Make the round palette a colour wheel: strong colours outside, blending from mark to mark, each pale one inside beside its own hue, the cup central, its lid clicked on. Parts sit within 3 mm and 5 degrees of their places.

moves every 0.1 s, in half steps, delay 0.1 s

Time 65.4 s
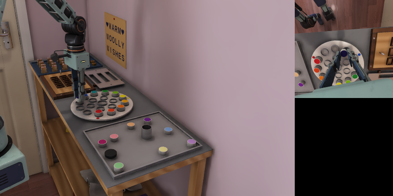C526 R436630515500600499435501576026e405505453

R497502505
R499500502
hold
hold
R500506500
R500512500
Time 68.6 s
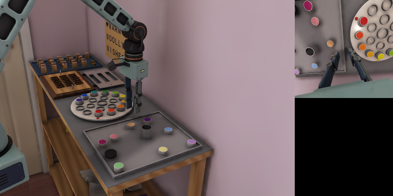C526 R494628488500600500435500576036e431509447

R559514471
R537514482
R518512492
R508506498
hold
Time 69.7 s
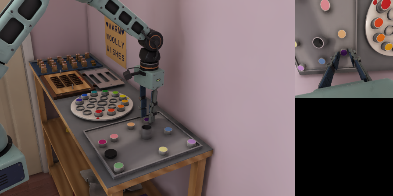C526 R505633482500600500435500576036e440515448

R500506500500498500500
R500502500500496500500
R500500500500496500500
hold
R500492500
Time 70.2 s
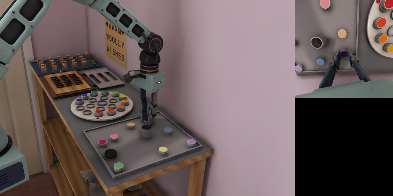C526 R505635482500600500433500574027e441515449

R497480501
R486464504
R472452510500498500500
R445462517500496500500
R421478527500494500500
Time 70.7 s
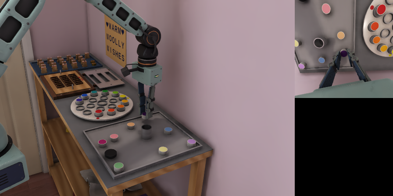C526 R502628483500600500433500574026e437511447

R406492533500492500500
R399498533499492502500
R399500533499492502500
R397500534499492502500
R398500535500492500500
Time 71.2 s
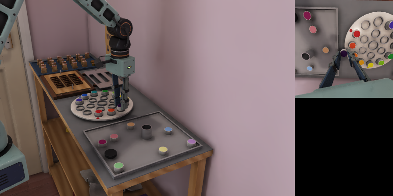C526 R477625491501600500428500569026e423504445

R396502536500492500500
R397506534499492502500
R402514533499492502500
R415518530502494501500
R432520524502496501500
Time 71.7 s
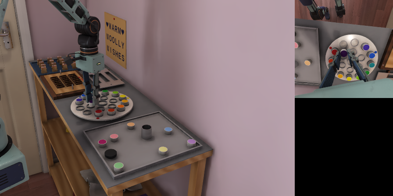C526 R449627501501600499423501563026e411501445

R457516513
R480508507499498502500
R494502503
hold
hold
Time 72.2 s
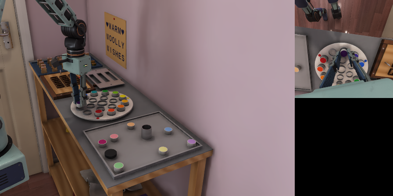C526 R438630505500600500421500561026e408501447

R501506498
R498510499
R498512499
R500512500
R500508500
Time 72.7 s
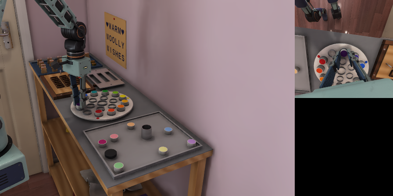C526 R438632505500600500421500562026e408502448

R500504500500500500510
hold
hold
hold
hold
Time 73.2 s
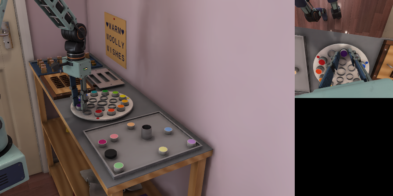C526 R438633505500600500421500562036e409502449

R500494500
R501486498
R503476495
R507470488
R515478469
R526492448
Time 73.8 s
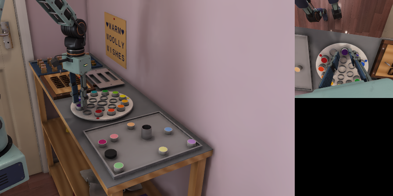C526 R439628503500600500421500562036e408500445

R536500431
R541500418500500500500
R544500412
R546500409500500500500
R545500411
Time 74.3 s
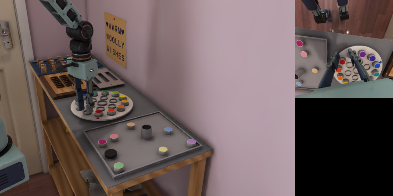C526 R449627484500600500421500562036e411496434

R544500412
R544500412
R545502411
R542506416
R540510424
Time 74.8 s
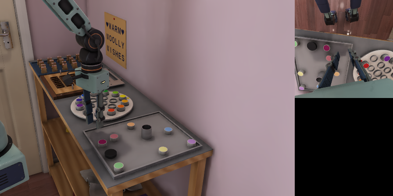C526 R461628459500600501421500561036e413493423

R530514441
R519516462
R510512482
R503506495e500504509
hold
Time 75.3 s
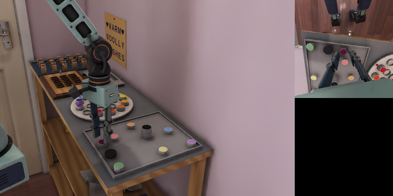C526 R468631445500600500421500562036e417493422

hold
hold
R501512498
R501522498
R500520500
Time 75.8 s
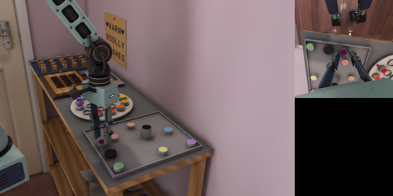C526 R468632445500600500421500561036e417494423

R502512501500500500480
R500506500500504500500
hold
R500500500500504500500
R500498500
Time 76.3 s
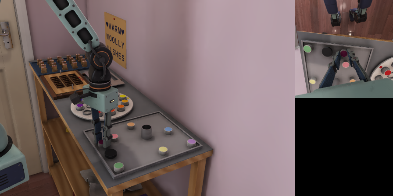C526 R468635445500600500422500563027e420495425

R499492502
R498482504
R495464513
R490452526500502500500
R480462548500506500500
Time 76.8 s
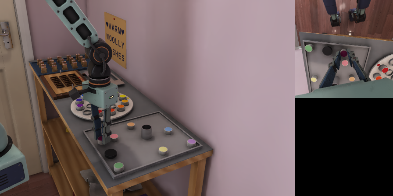C526 R468631446500600500423500564026e416493423

R470480570500508500500
R464494585500508500500
R461498591502508501500
R459500594502510501500
R460502597502510501500
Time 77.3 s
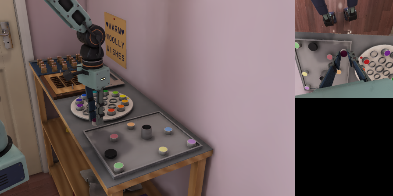C526 R460625465500600500428501569026e412493426

R461508595500510500500
R461514591502510501500
R466518577502508501500
R474520563502506501500
R485516540
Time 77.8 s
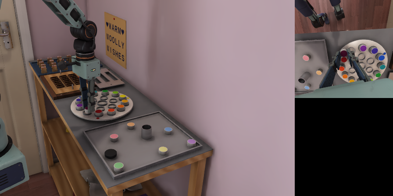C526 R449628490500600499434501575026e411498439

R492508518503502499500
R499502506
R499500502
hold
hold
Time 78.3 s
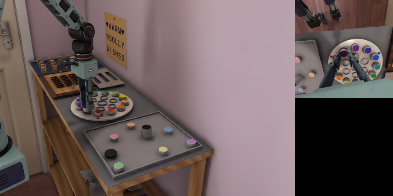C526 R447630496500600500436500577026e410500443

R501504498
R501510498
R500512500
R500512500
R500508500
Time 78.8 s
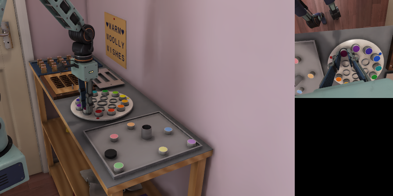C526 R447632496500600500436500577026e411500444

R500504500500500500510
R498502499
hold
R500500500
hold
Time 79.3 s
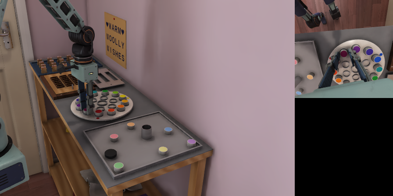C526 R447633496500600500436500577036e411501445

R500492500
R501480498
R503466495
R508458490
R519466474
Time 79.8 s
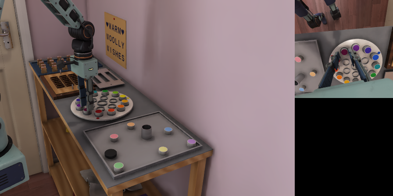C526 R447628495500600500436500577036e410499442

R531484456
R543496439
R550498430
R554500423
R553500424e511494481
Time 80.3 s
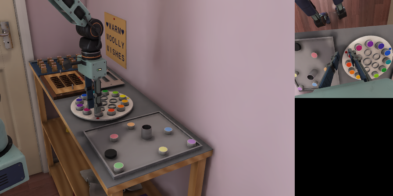C526 R458624480500600501436499577036e412496434

R554502423
R553502424
R552510426
R547518435
R537526450
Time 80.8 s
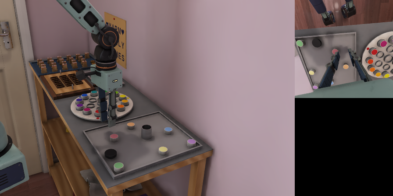C526 R472626459500600501436499577036e417495428

R524528465
R511520483
R505510496
R500504500
hold
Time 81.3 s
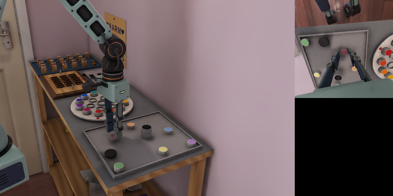C526 R477631453500600500436500577036e422497429

R500500500
hold
R500502500
R499512502
R501520503
R502520501
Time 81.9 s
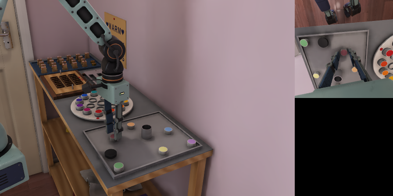C526 R477633453500600500436500577036e422497430

R500514500500500500480
R499506502500496500500
R499500502500494500500
hold
hold
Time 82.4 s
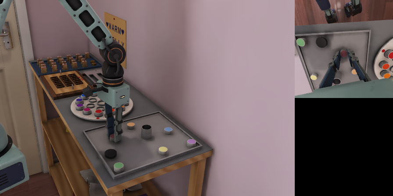C526 R477635453500600500434500575027e424498432

R500492500
R501482503
R496462516
R488446534500498500500
R477448558
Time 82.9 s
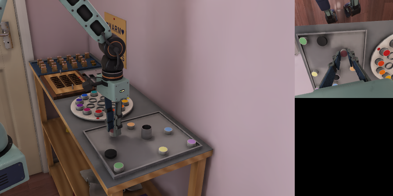C526 R476629456500600500434500575026e422497430

R470464579
R467482594500498500500
R463494601500496500500
R463502601
R465504600502498501500
